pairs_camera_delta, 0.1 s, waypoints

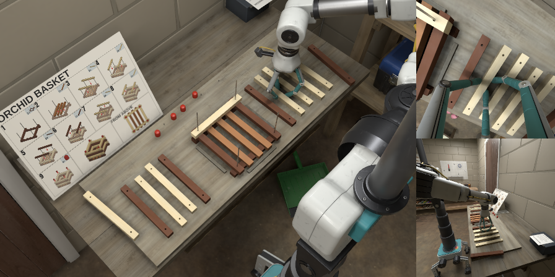R 227 -143 1528, 1 53 85, 71 -60 36, 26, tips 0 -17 198, 17 11 199, -18 11 200. Base. Camera 1264, -1 -52 -85

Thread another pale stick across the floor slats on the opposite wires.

position x=+0 y=-22 z=-34 rotation rx=+0.3 ry=+2.5 rz=+4.1 grip=-15 thumb thumb_x=+0 thumb_y=+14 thumb_z=-5 index index_x=-6 index_y=-13 index_z=-4 middle middle_x=+5 middle_y=-12 middle_z=-3 | base forward=+0 left=+0 turn_left=+0.0
